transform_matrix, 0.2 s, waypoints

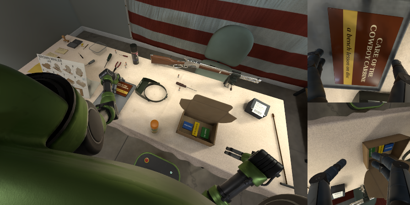R 346 -342 914, 29 25 -92, 0 96 26, 60, tips 0 -39 145, 12 38 147, -12 38 146. L 563 577 763, 0 0 -100, 100 2 0, 126, tips 0 87 138, 12 -86 140, -12 -86 140. Base. Head 24 60. Camera 93 29 1627, 45 20 -87, 41 -91 0
right matrix: -0.956 -0.003 0.293 0.346 0.075 0.964 0.254 -0.342 -0.283 0.264 -0.922 0.914; gripper: 0.060; thumb: 0.000 -0.039 0.145; index: 0.012 0.038 0.147; middle: -0.012 0.038 0.146
left matrix: -0.023 1.000 0.001 0.563 1.000 0.023 -0.002 0.577 -0.002 0.001 -1.000 0.763; gripper: 0.126; thumb: 0.000 0.087 0.138; index: 0.012 -0.086 0.140; middle: -0.012 -0.086 0.140
base: 0.000 0.000 0.000
head: 0.420 1.048

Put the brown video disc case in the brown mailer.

right index: 0.012 0.039 0.146
left matrix: -0.023 1.000 0.001 0.554 1.000 0.023 -0.001 0.576 -0.001 0.001 -1.000 0.762; thumb: 0.000 0.078 0.143; index: 0.012 -0.071 0.147; middle: -0.012 -0.071 0.147
head: 0.417 1.048
